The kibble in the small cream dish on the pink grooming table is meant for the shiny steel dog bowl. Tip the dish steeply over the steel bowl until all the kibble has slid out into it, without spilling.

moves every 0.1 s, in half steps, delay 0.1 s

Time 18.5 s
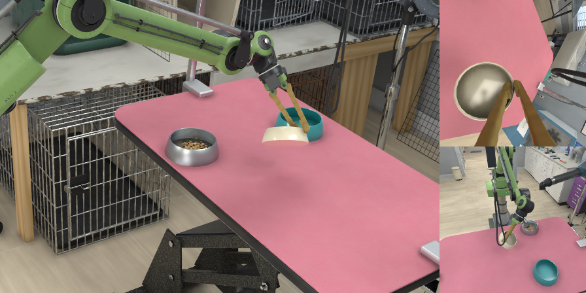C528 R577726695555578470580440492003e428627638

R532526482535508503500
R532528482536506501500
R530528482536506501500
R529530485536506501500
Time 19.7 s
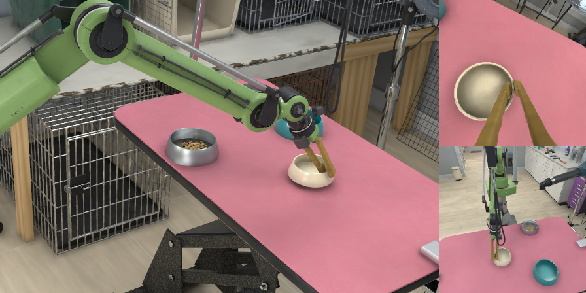C528 R596753688553584514577460450003e443636625

R499508497
hold
hold
R498496499500500500500
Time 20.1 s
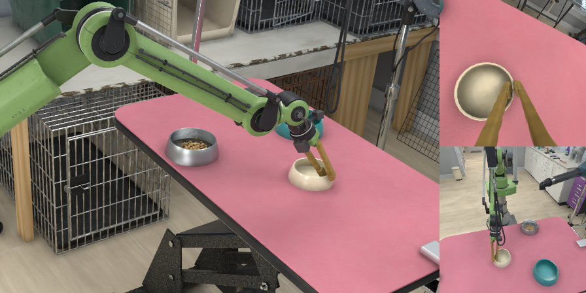C528 R596754688553584514577460450003e444637625

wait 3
R496496499
hold
hold
R498496499500500500500
R498496499500500500518
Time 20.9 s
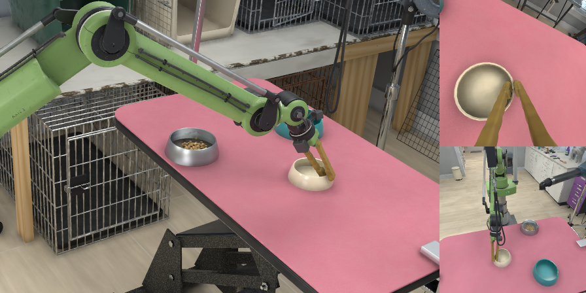C528 R596754688553584514577459450003e443637625

R498498499
hold
hold
hold
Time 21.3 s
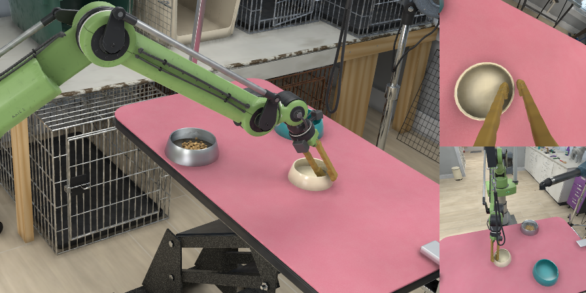C528 R596754688553584514577459450024e443637626

hold
hold
R495488496502500501500
R486476492504500501540
R474462490502500501540
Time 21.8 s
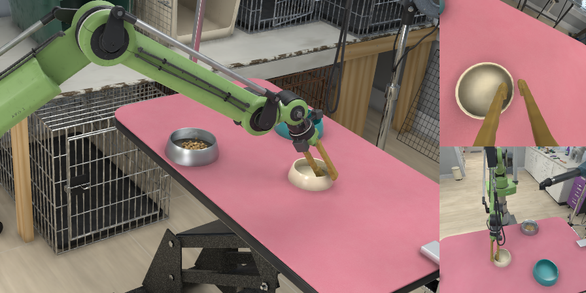C528 R594752687553584515577461450024e442634625

R464452487500500500540
R454442485500500500540
R448434480500500500540
R444434479500500500540
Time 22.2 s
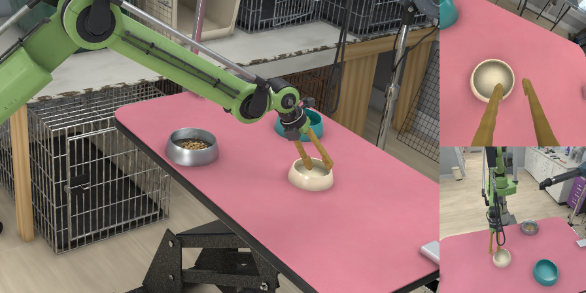C528 R585740684553584515577460450054e433622621

R446440480500500500540
R451446482500500500534
R459456484
R475472488
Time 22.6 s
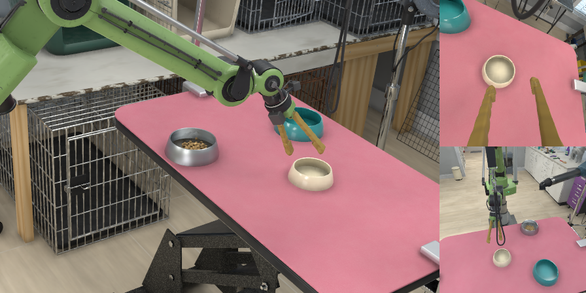C528 R574728680553584515577460450090e422611616

hold
hold
hold
hold
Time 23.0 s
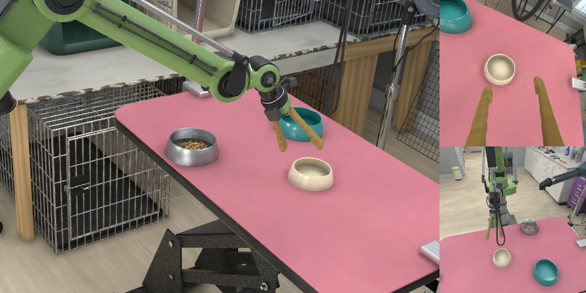C528 R573727679553584515577461450096e421610616

hold
hold
hold
hold
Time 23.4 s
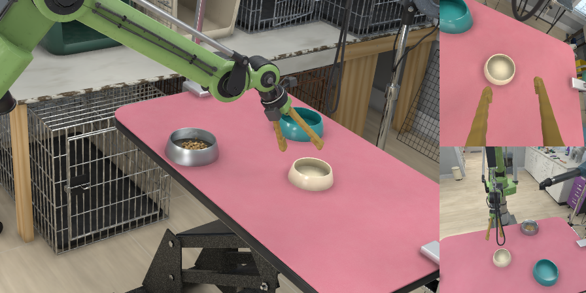C528 R573727679553584515577461450096e421610616

hold
hold
hold
hold
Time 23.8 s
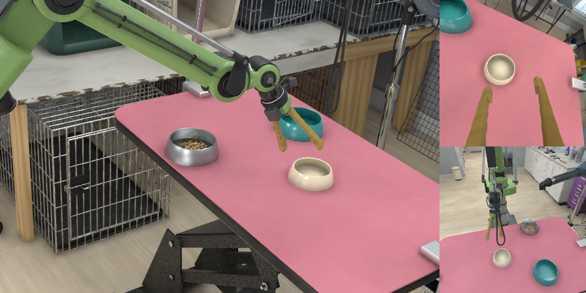C528 R573727679553584515577461450096e421610616

done
